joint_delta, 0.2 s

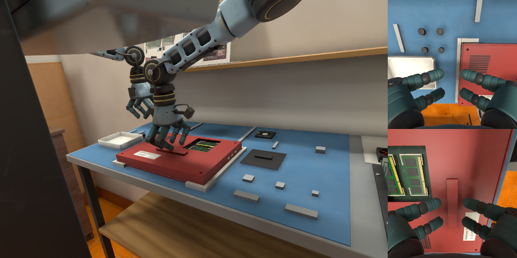R joints 76 -16 -115 78 -100 67 100, 296 145 843, 0 0 -100, -100 -1 0, 31, tips 19 -24 109, 19 23 109, -19 24 109, -19 -23 109. L joints 70 78 -95 116 -106 70 -49, 381 334 898, 0 0 -100, 1 -100 0, 23, tips 19 20 109, 19 -20 109, -19 -20 109, -19 20 109. Torso joints 776. Base. Camera -114 -250 1073, 76 57 -30, 57 -81 -11

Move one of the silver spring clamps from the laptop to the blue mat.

R463505500481466497497499i500500500m500500500r500500500 L497497498497497495501501t500500500i500500500m500501500r500500500 T503 B500500500
